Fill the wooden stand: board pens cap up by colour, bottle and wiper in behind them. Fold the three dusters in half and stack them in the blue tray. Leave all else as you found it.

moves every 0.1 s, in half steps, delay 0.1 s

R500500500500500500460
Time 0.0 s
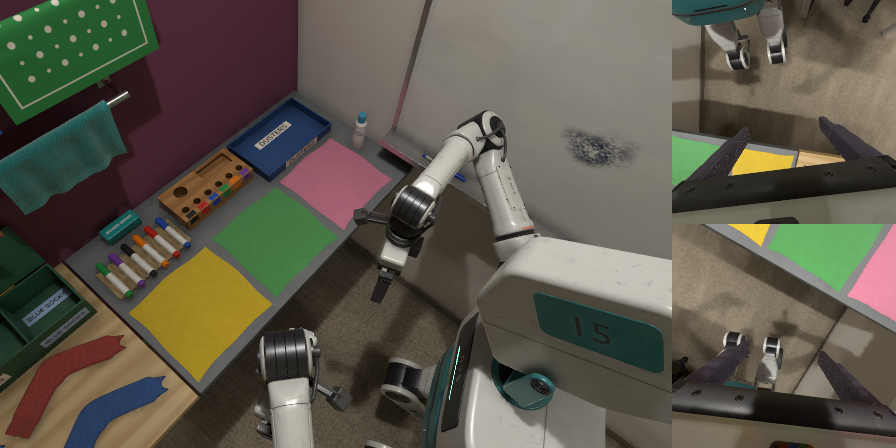C558 R547717354500600500535500594128e594663411 L497704286500600500465500406128e511649213

R498500508501502502460
R496498519502506503460
R491498533503510505500
R488498547506514506500
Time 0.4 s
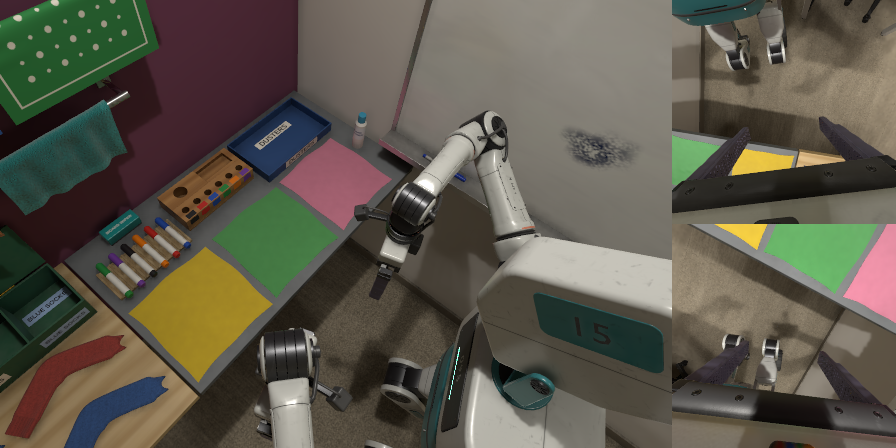C558 R547717356499600501537500593128e595663412 L497704286500600500465500406128e511649213

R485496561507518507460
R481496576510522510465
R480496584511524509500
R480494584511526509500e533510509
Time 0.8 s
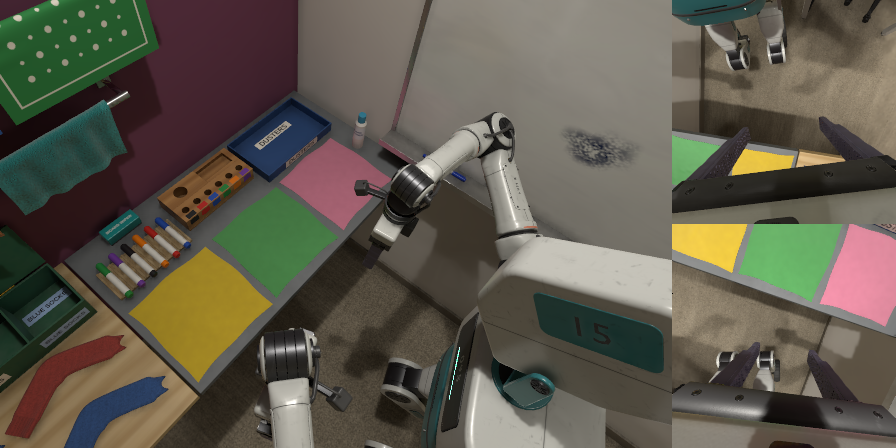C558 R544716369493600506549498587088e602667415 L497704286500600500465500406128e511649213

R480494581511526512500e532508508
R480494581511524512500e527512508
R480494584512524511500e521510505
R480494584512524511500
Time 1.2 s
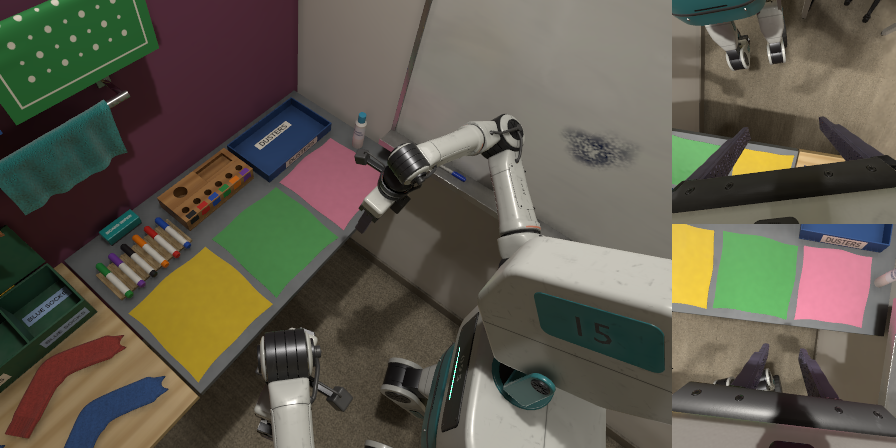C558 R539715390487598517567496574055e608669417 L497704286500600500465500406128e511649213

R481494583512524511500
R484496583512524511500
R484496583512524511500
R487496584512524511500
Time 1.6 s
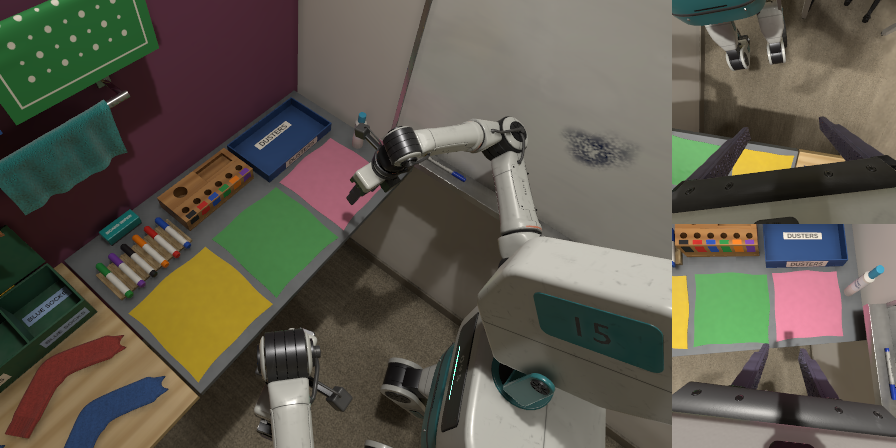C558 R535714409483595528580496560055e612672418 L497704286500600500465500406128e511649213

R490498584513524508500
R492500585513524508500
R495502585514524510500
R500504585514524507500e507500500
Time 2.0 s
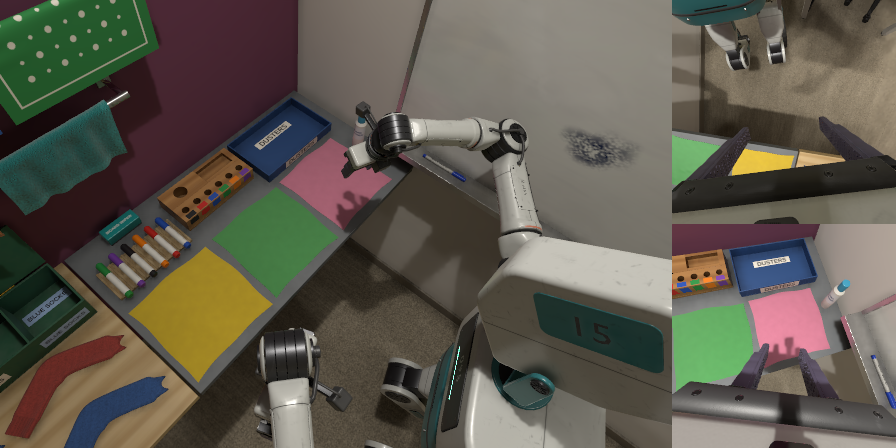C558 R533713428484591539590497543055e613674418 L496704286500600500465500406128e511649213

R504504584516524506500e504498499
R504504584516524506500e501506502
R508510584516524506500
R511510584518524505500
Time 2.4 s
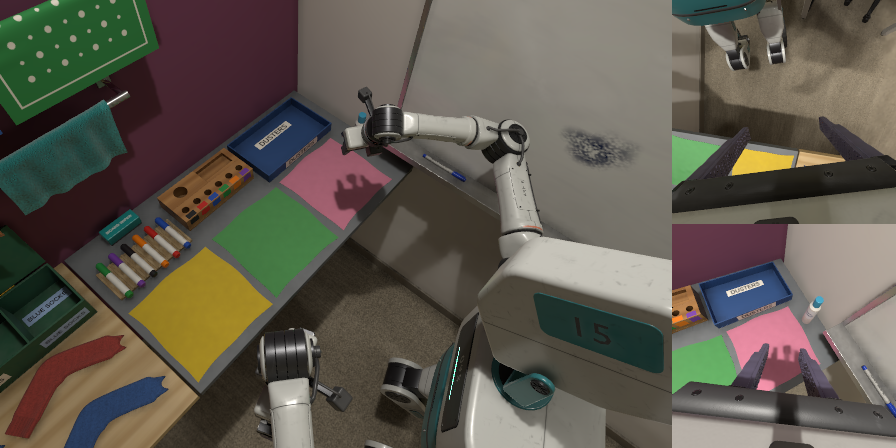C558 R533714444488586550596498528055e614675418 L497704286500600500465500406128e511649213

R514510585517524503500
R512510586517522503500
R512510579517520503500
R511510570514520503500
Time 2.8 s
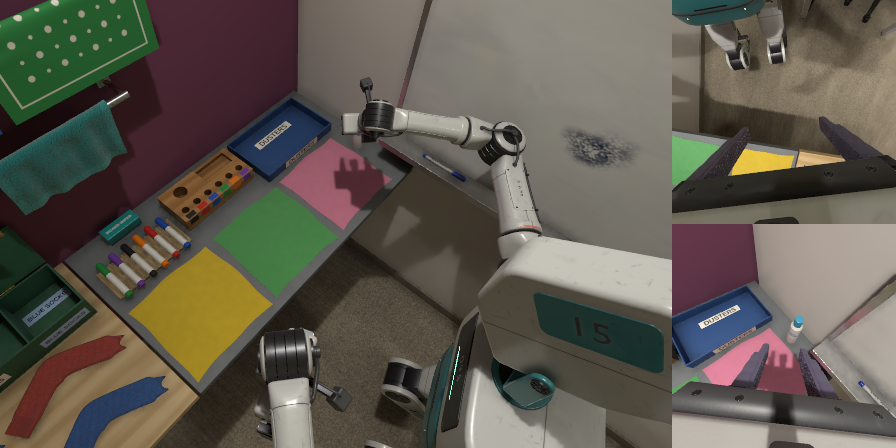C558 R537717466497578563600498507055e613677419 L497704286500600500465500406128e511649213

R508506558511516502500
R508506548511512502500
R507504536508510502500
R504504527506508501500
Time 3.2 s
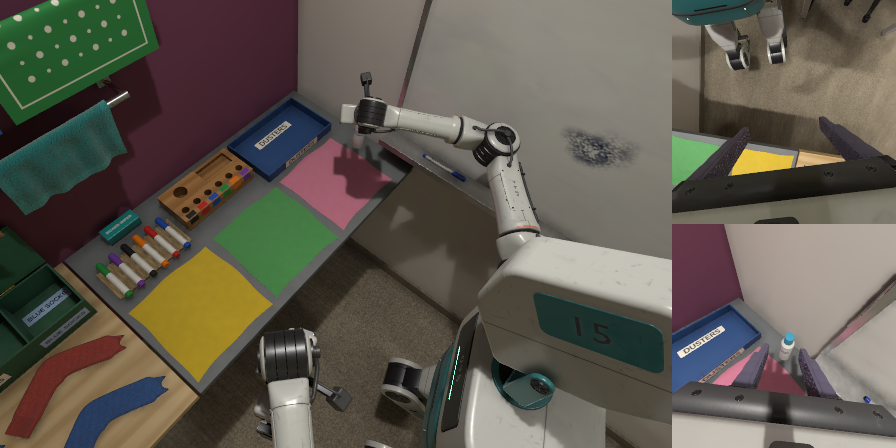C558 R539719478504572569600499495055e610678419 L497704286500600500465500406128e511649213

R501502516
R502500506503502501500
hold
hold
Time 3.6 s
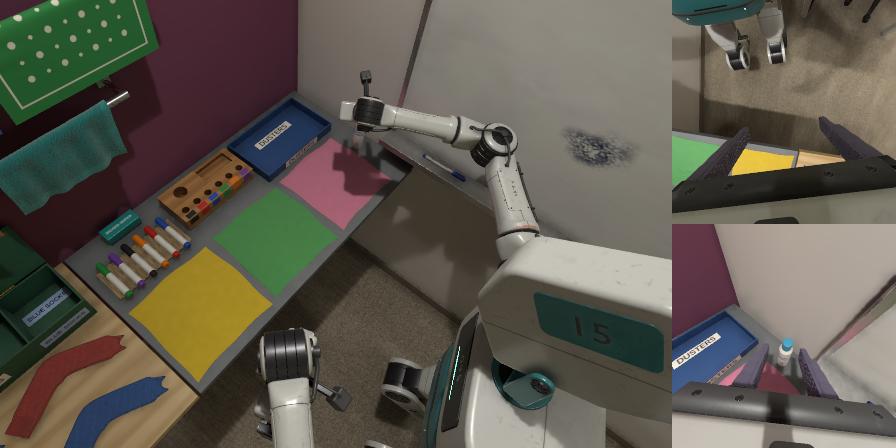C558 R539719481506571571600500492055e609678419 L497704286500600500465500406128e511649213

R500502500
R502508503
R505514511
R507524517500498500500
R507530522
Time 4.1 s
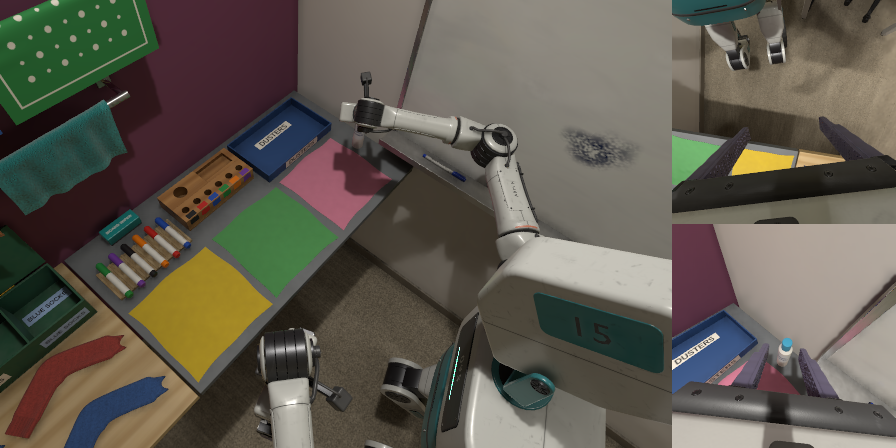C558 R540721482506571571600500492055e609679419 L497704286500600500465500406128e511649213

R510532525
R508532526
R505528525
R503522522
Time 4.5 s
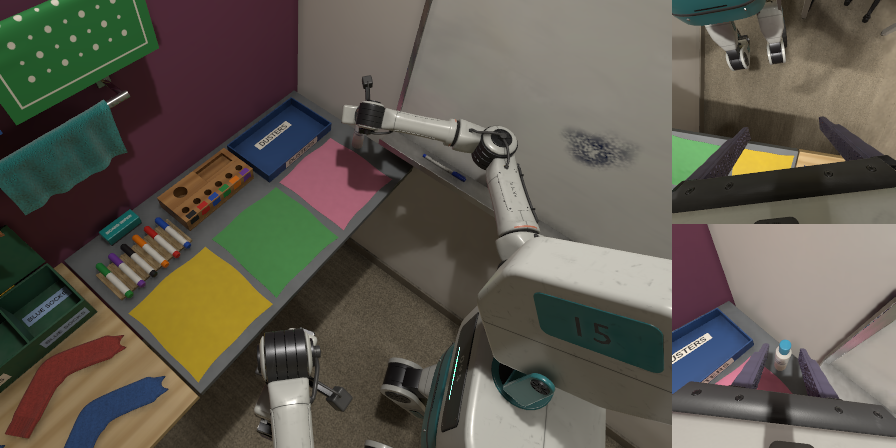C558 R542728487505571571600500493055e611682419 L497704286500600500465500406128e511649213

R502518518
R500516514e493498500
R501512512e493496500
R500506507
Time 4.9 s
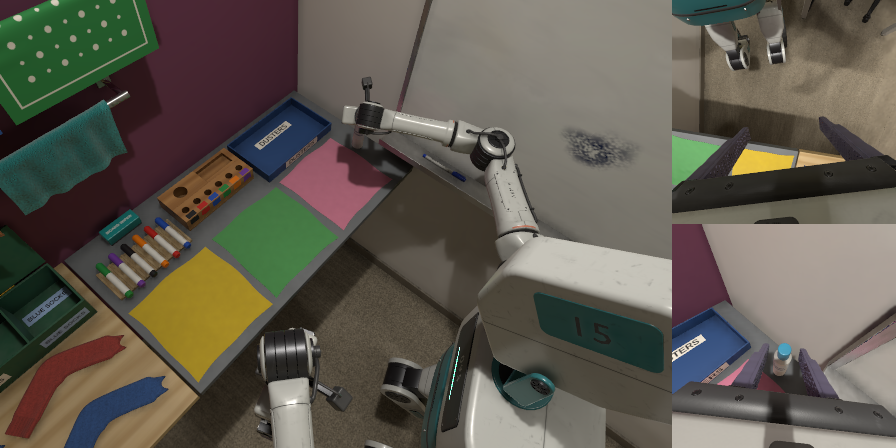C558 R542732491505571571600500493055e610682419 L497704286500600500465500406128e511649213

R499504503
hold
hold
hold
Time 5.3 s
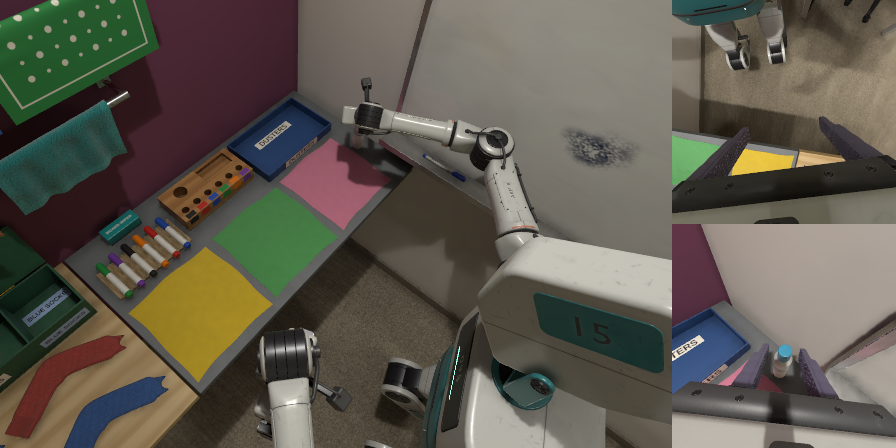C558 R542733493505571571600500493055e609682419 L497704286500600500465500406128e511649213

R500498500500500500460
R500500500500500500460
R500500500500500500460
R500500500500500500460
R500500500500500500472
hold
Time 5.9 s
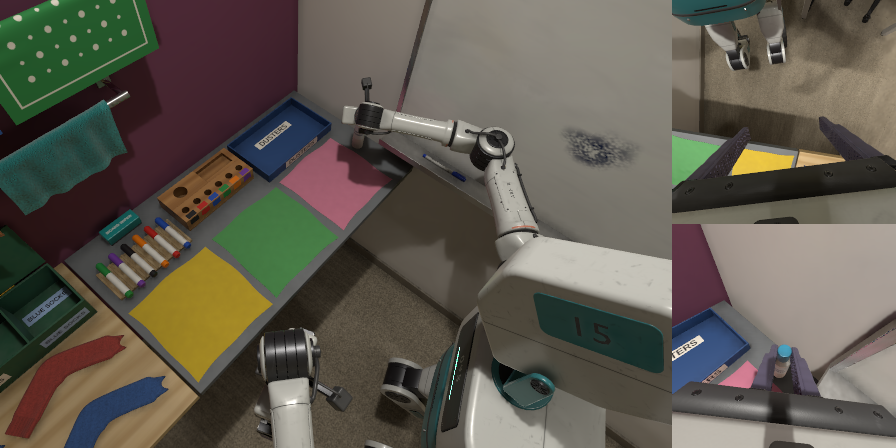C558 R542733493505570571600500493024e610682419 L497704286500600500465500406128e511649213

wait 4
R497488499
R495474496
R494458492
R491452487500498500500
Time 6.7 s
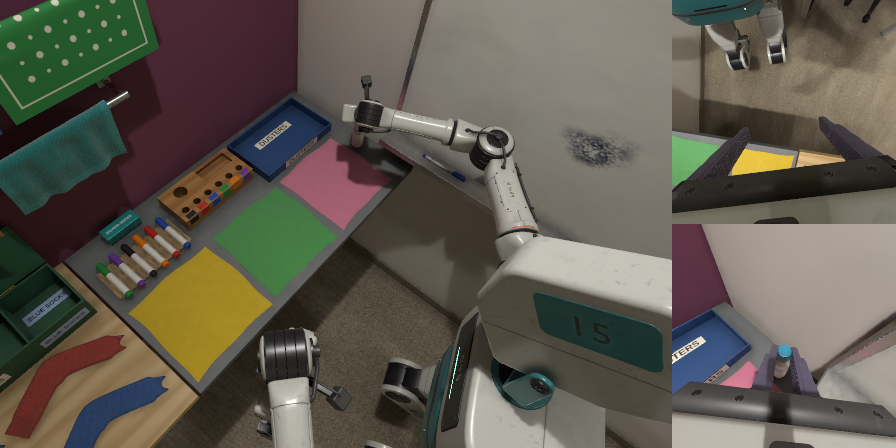C558 R542731492505571571600500493023e609681419 L496704286500600500465500406128e511649213

R481454472500492500500
R471462454500484500500
R463474438500478500500
R457488430499474498500
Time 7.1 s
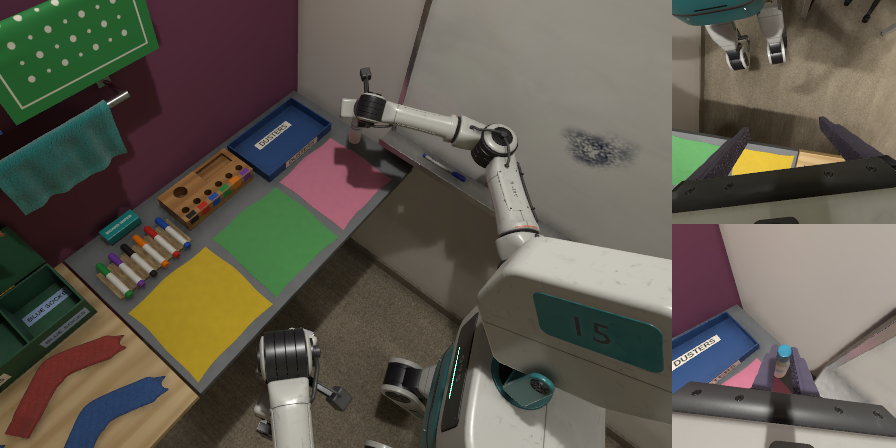C558 R538721486500571571600500500023e610679419 L496704286500600500465500406128e511649213

R455492427500472500500
R456492424500470500500
R456492424500470500500
R456494424500472500500e499490498
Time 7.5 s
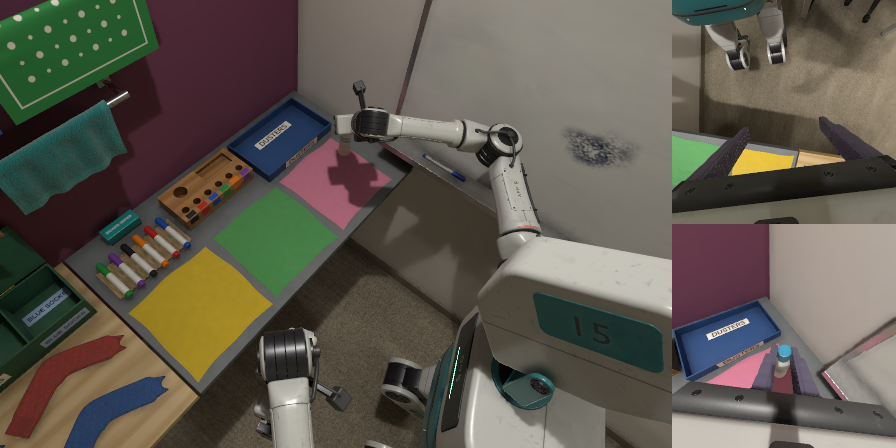C558 R528718469485570569598500521023e613679419 L497704286500600500465500406128e510649213

R455494422497472499500
R453492420497470499500
R455492422500470500500
R457494423500472500500
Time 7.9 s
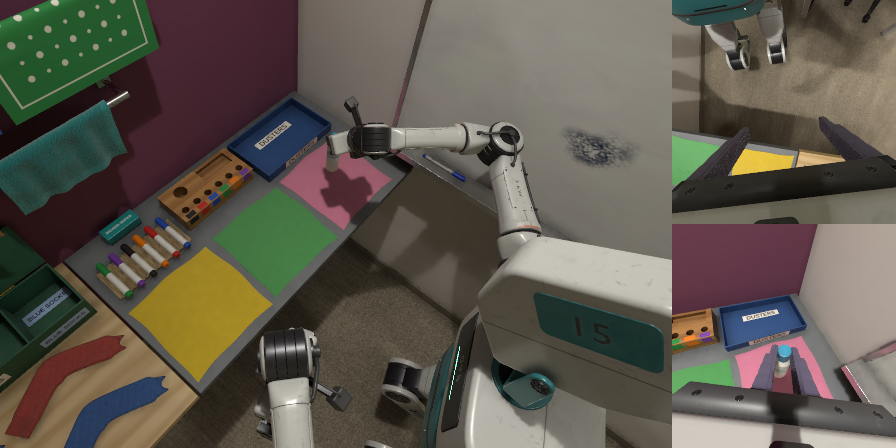C558 R518717452470571564591500542023e612677419 L497704286500600500465500406128e510649213

R456492421500472500500
R455492422498470501500
R455494422498470501500e485486496
R456492421500470500500
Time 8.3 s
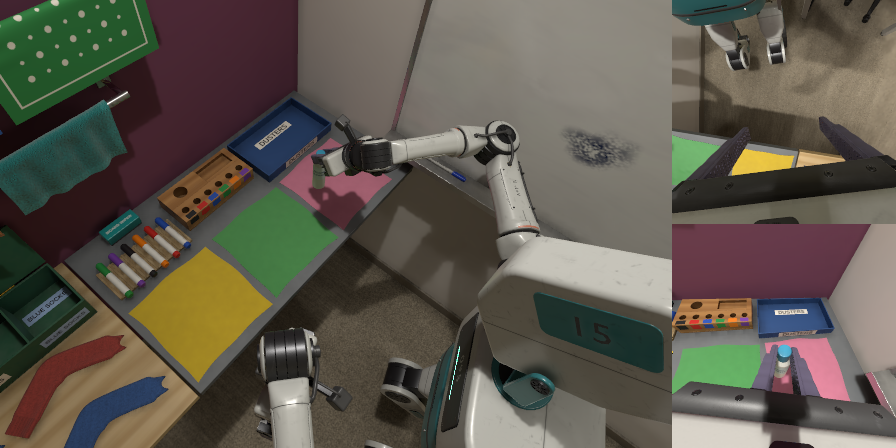C558 R508715435457571556579500561023e609676418 L496704286500600500465500406128e510649213

R458492420500472500500
R459492422500472500500
R462492429500474500500
R466494436500476500500
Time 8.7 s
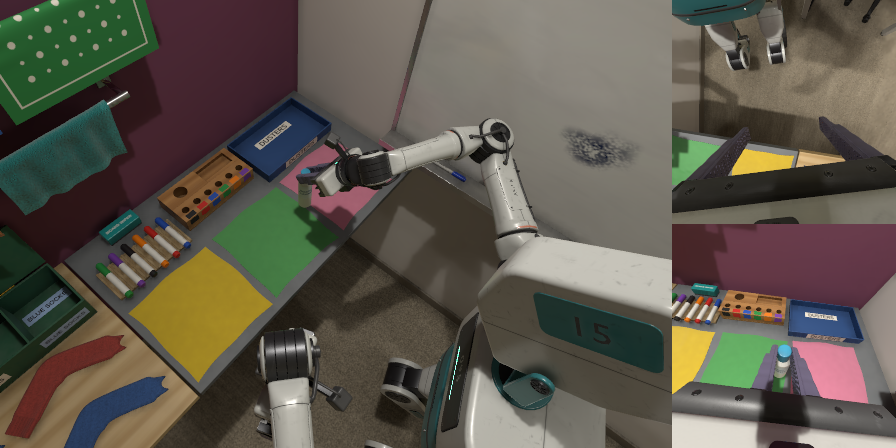C558 R498714417446571545564500577023e603673417 L496704286500600500465500406128e511649213

R472496449498480501500
R476496458498484501500
R484496470500488500500
R490498478500492500500e492492496
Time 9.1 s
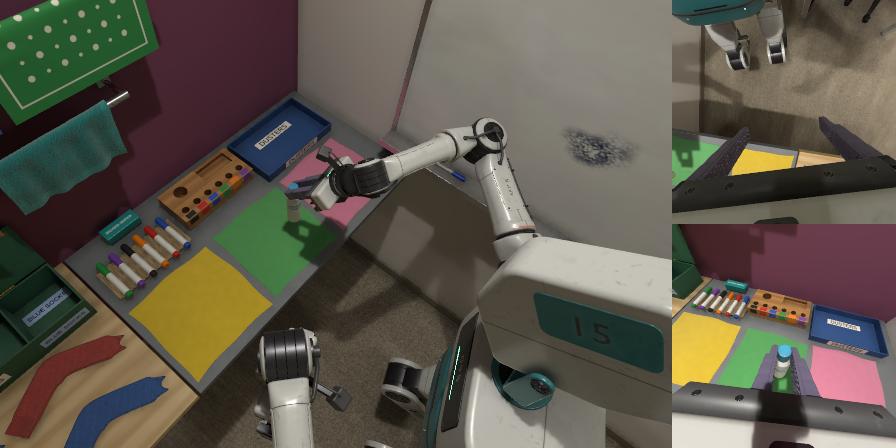C558 R492713405439571536551500586023e599672416 L497704286500600500465500406128e511649213

R494498487e498490497
R498498497
hold
hold
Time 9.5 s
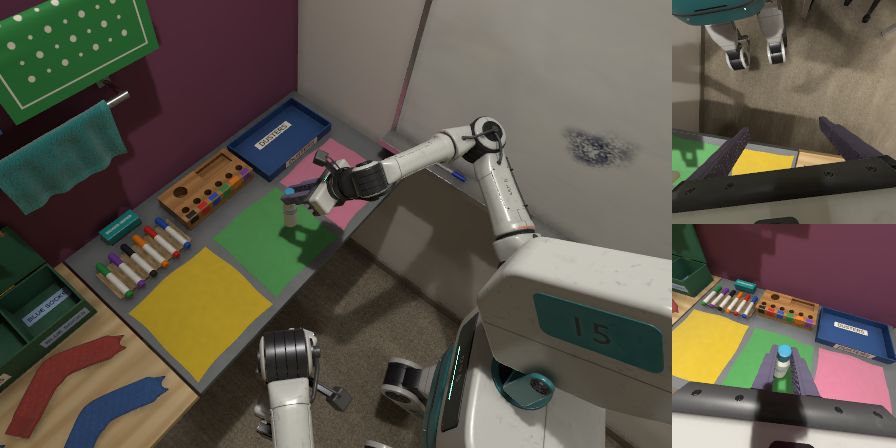C558 R490713402438571534548500588023e598671415 L496704286500600500465500406128e511649213

B504500500
B516500500
B530500500
B537500499
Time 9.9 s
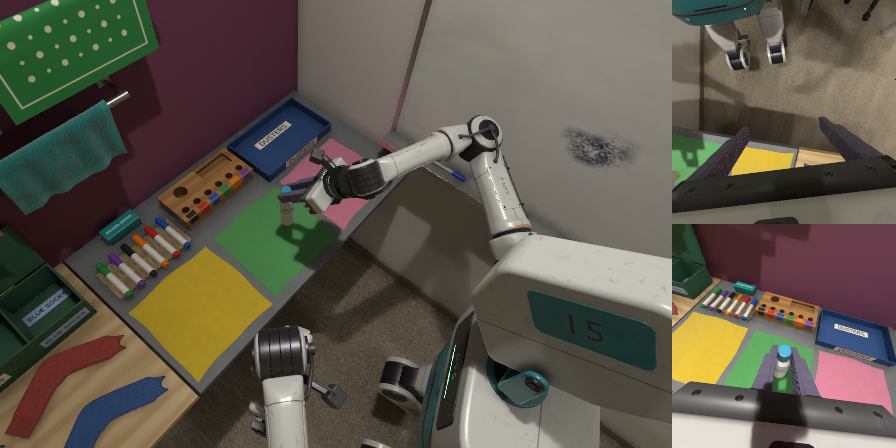C558 R486712404438571534548500588023e595671416 L493703287500600500465500406128e508649214

B531500499
B516500500
B508500497
B513500490
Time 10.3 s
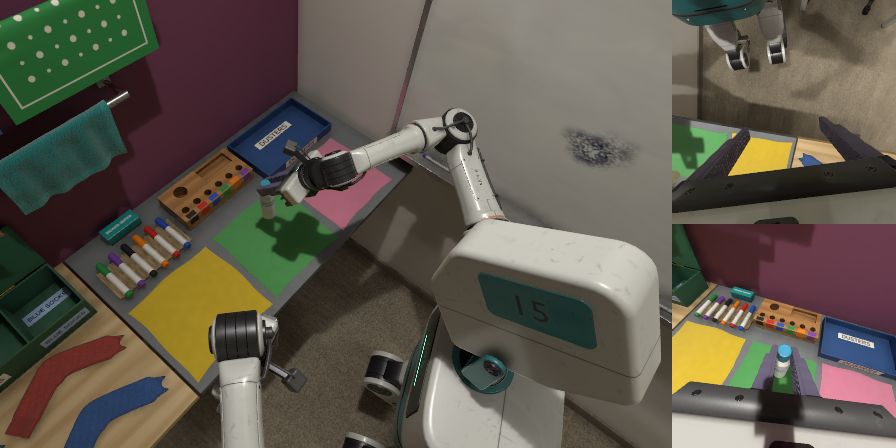C558 R475713408439571534548500588023e583671421 L482704292500600500465500406128e496649219

B525500482
B538499475
R499502503 B548498469
B555498464
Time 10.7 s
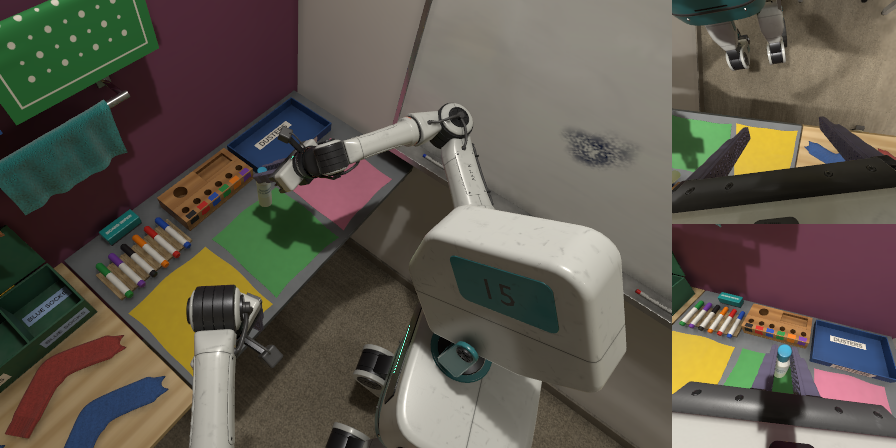C558 R472712420440571538554500584023e581671425 L471704303500600500459500409128e483649228

L499500503 B560498460
R500500500 B563498458
B563498458
B560498460
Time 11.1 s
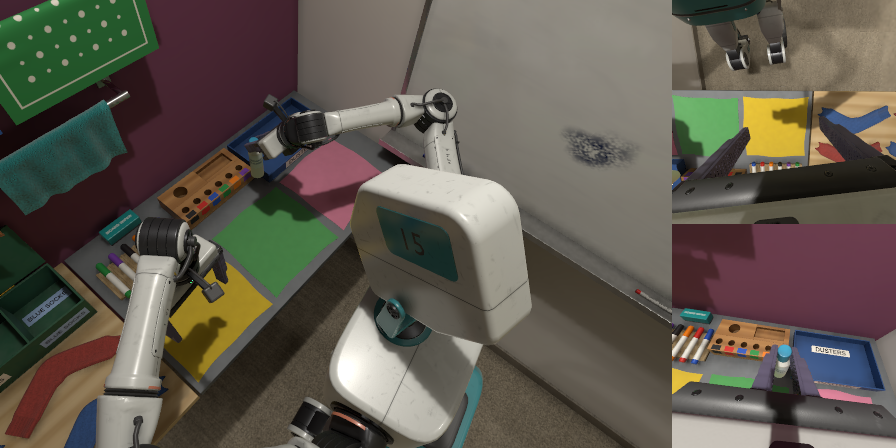C558 R465713445446571545564500577023e574671436 L449704330500600500448500415128e453649252

B555498463
B548498468
B539499474
B528499481
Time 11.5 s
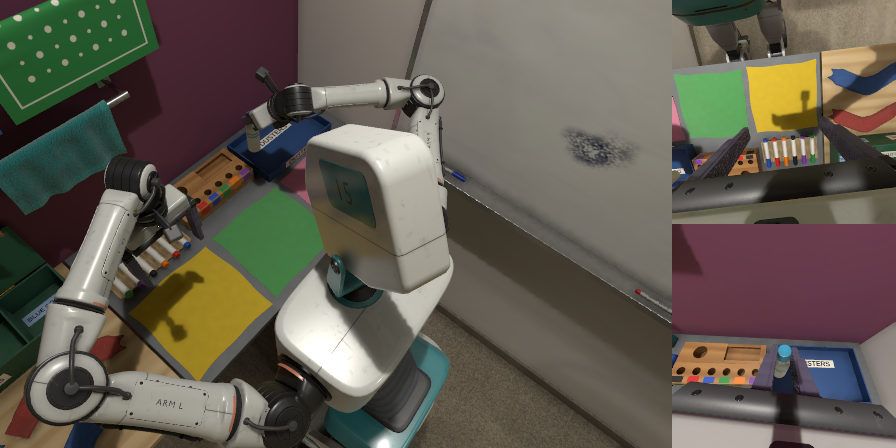C558 R461713466450571550571500570023e568671447 L434704352500600500440500420128e427649279

R501496497 B517500489
R501496497 L501500497
L501500497
R501498497
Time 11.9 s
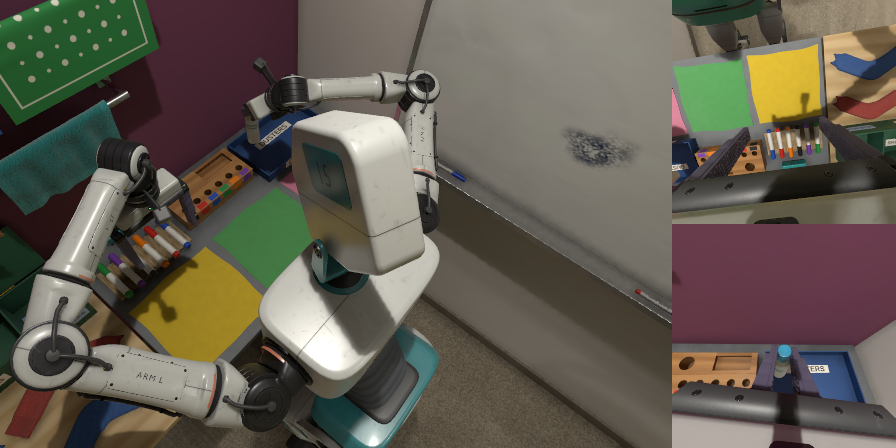C558 R460713473452571551574500568023e566671451 L429704361500600500437500423128e419649288

hold
hold
hold
hold
hold
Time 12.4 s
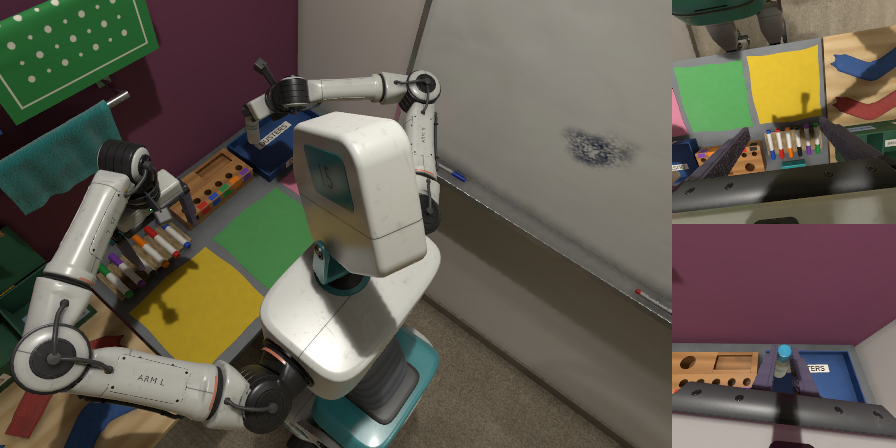C558 R460713473452571552574500568023e566671451 L429704361500600500437500423128e419649288

L498502501500496500500
L496504501501490502500
L494506502501482502500
L489506502503476501500
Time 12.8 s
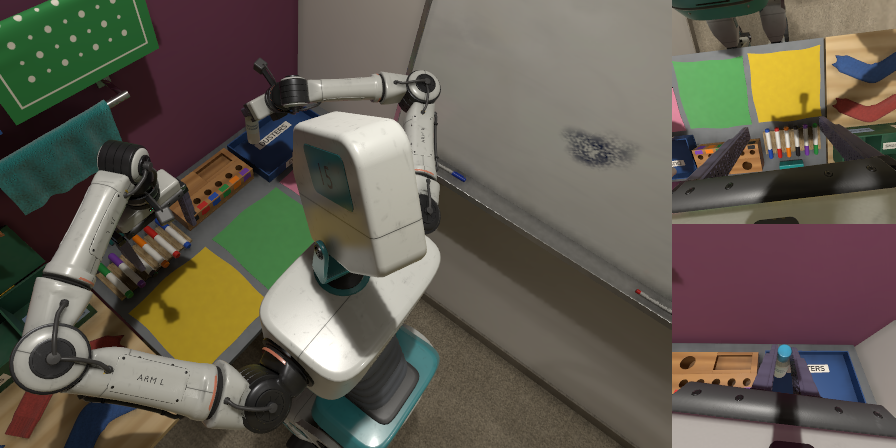C558 R460713473452571552574500568023e566671451 L428704361499600500441500419128e419649288

L488510503503472501500
L486512505504466502500e494510499
L485514506504460502500e492512498
L480516506504454502500e493510497
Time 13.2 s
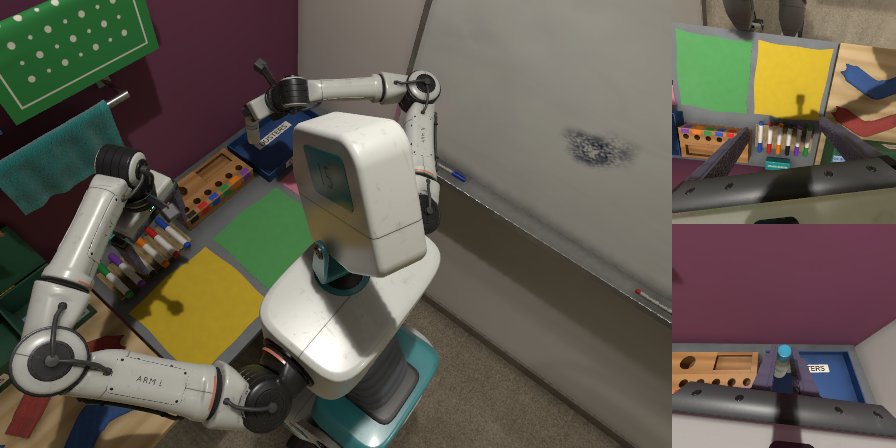C558 R460713473452571552574500568023e566671451 L426706362498600502459501409128e418650287

L479518505504450502500e495508496
L476520504506446501500e494510494
L475520505508442502500e493512493
L473520506508438502500e493512493
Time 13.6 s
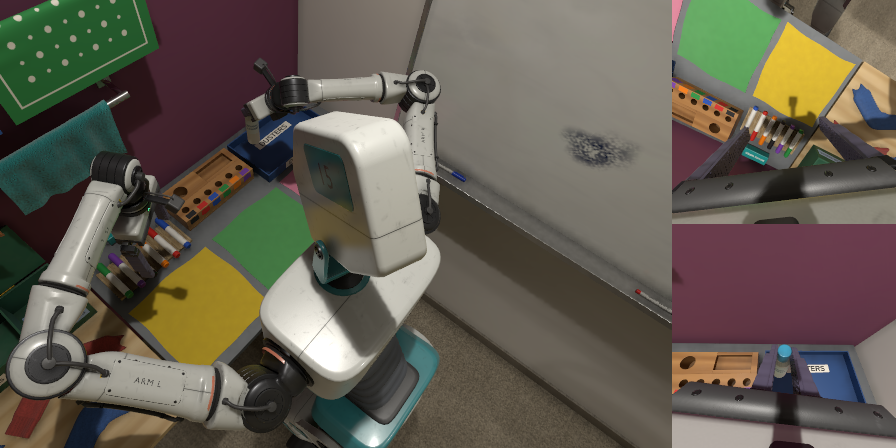C558 R460713473452571552574500568023e566671451 L421711364495600505502505400128e417652286

L473522506508436502500e493512493
L472524505510432500500e493512493
L472524505512430499500e493512490
L472524505512430499500e494512492
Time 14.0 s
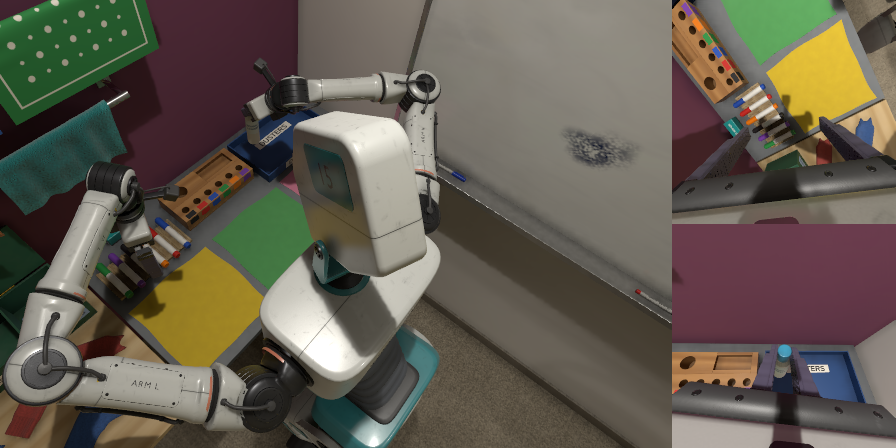C558 R460713473452571552574500568023e566671451 L414716365491599508550512414128e415655285

L472524505512430499500e494512492
L471524503513430498500e493514490
L472524502513430498500e493514490
L474524501515430497500e494514492
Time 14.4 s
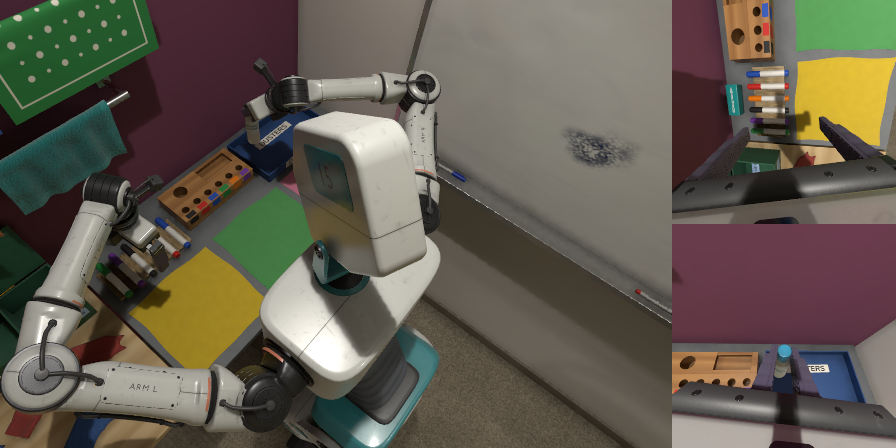C558 R460713473452571552574500568023e566671451 L408721366487598512587517454128e414658283

L474524501515432497500e494512492
L475522502515436497500e494512492
L477522501514438495500
L478522500515440494500
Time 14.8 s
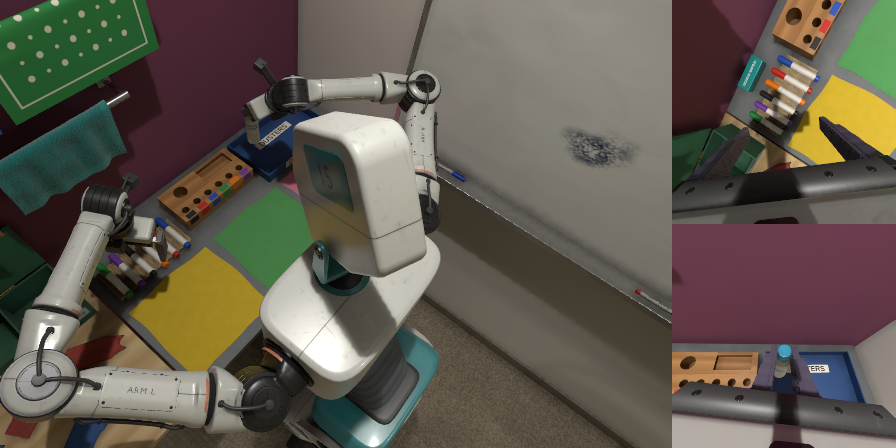C558 R460713473452571552574500568023e566671451 L402726366482597515598517505128e413661281

L478520500514444495500
L481516501514448495500
L483516500512452497500
L484516498512458497500
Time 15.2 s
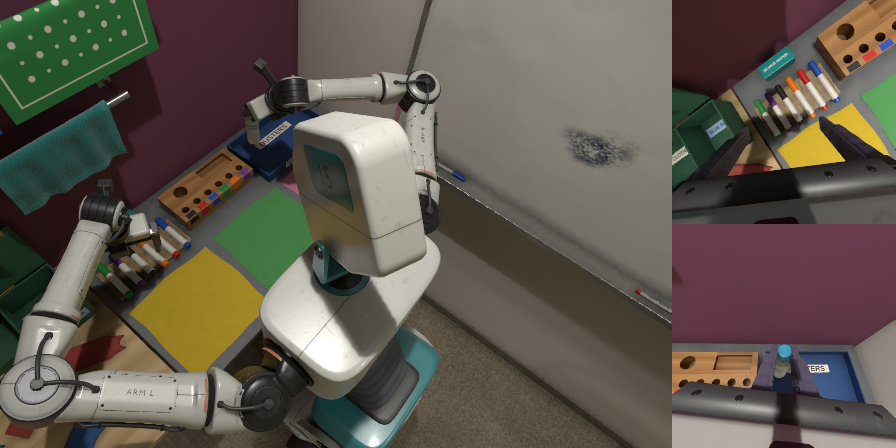C558 R460713473452571552574500568023e566671451 L398731366479596517588510547128e412663280

L487514499512462497500
L490512500511466498500
L490510500508472497500
L492508498506480498500
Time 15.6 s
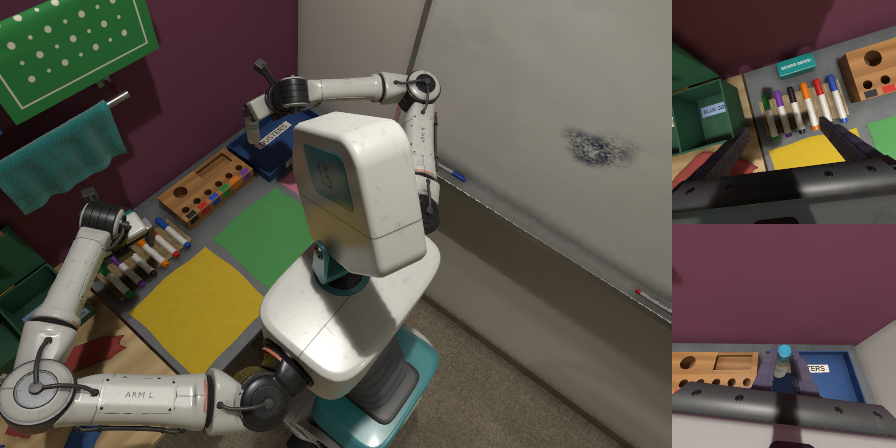C558 R460713473452571552574500568023e566671451 L395734366477595519571504570128e411664278

L494506499506484498500
L497502499503490498500
L497500499502496499500
hold
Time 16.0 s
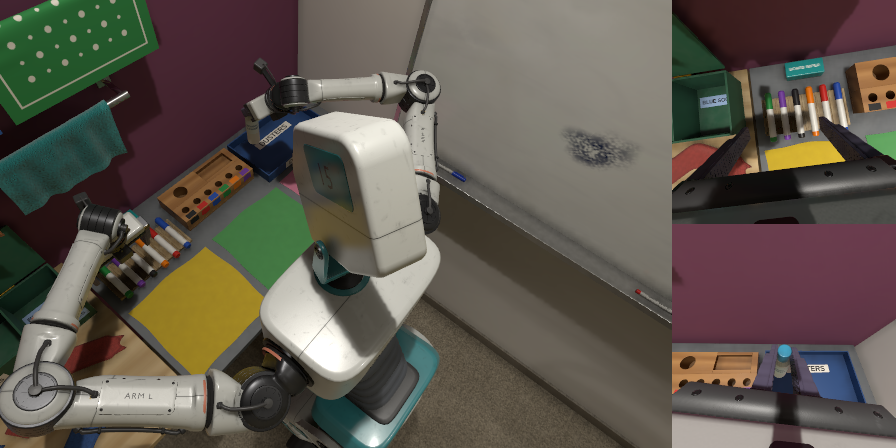C558 R460713473452571552574500568023e566671451 L394735366476595519563500577128e411665278

hold
L498506501497500499460
L497514502496500498460
L496522505496500493460
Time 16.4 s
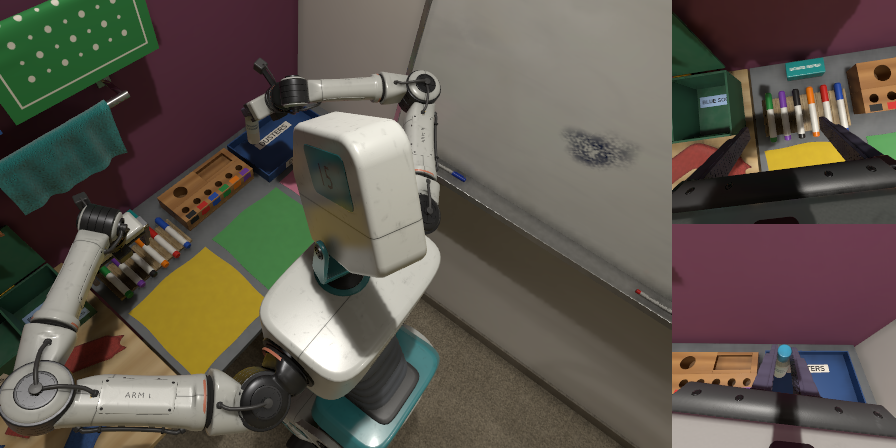C558 R460713473452571552574500568023e566671451 L394736366477595519563500578127e411665278

L494528506494500492460
L493534504492500491460
L492538506490500490460
L491536508492500488460
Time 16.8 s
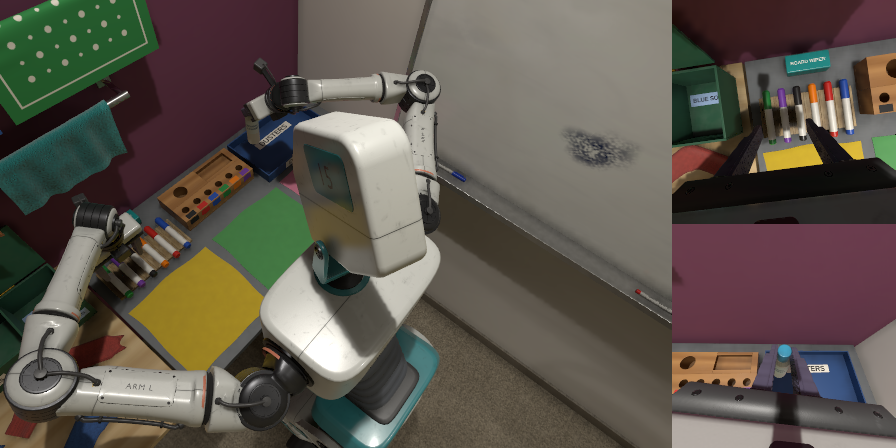C558 R460713473452571552574500568023e566671451 L392742367483598513563501578070e410668283

L493532507493500490467
L495526503494500494500
L495522503495500496500
L495518503497500495500
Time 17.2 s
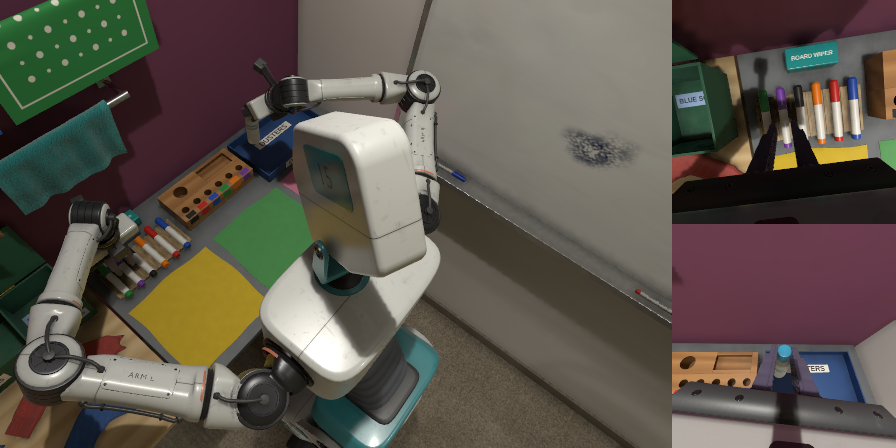C558 R460713473452571552574500568023e566671451 L391749368490599508563501578026e409672289

L497512502
L500504500499500498500
L500500500
hold
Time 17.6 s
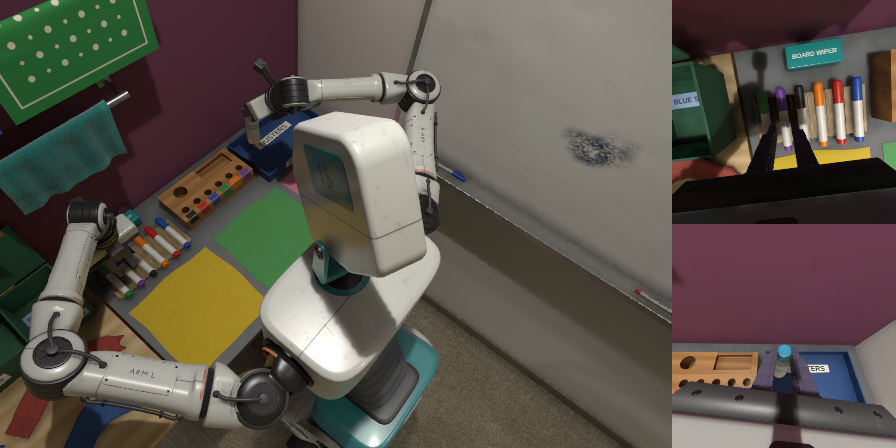C558 R460713473452571552574500568023e566671451 L390751369492599506563500578026e409673291

hold
hold
L498504501499500498500
L497508502498500497500
L496508505497500495500
